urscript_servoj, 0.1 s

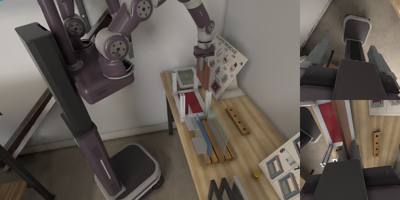R joints 9 50 12 83 -1 35 -64, 518 -261 268, 0 -1 -100, 83 -56 0, 8. L joints -14 4 37 127 0 13 14, 288 132 323, 0 0 -100, 0 -100 0, 94. Torso joints 865. Base. Camera -227 -806 813, 43 64 -64, 76 -63 -12
servoj([0.1528, 0.8750, 0.2074, 1.4461, -0.0132, 0.6131, -1.1145]) # right
rq_move(234) # right
servoj([-0.2435, 0.0701, 0.6447, 2.2086, -0.0041, 0.2185, 0.2475]) # left
rq_move(0) # left
set_torso([0.865])
set_base([0.000, 0.000, 0.0000])

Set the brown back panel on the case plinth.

servoj([0.1526, 0.9479, 0.2296, 1.4083, -0.0134, 0.5523, -1.1136]) # right
rq_move(255) # right
set_base([0.000, 0.000, 0.0001])
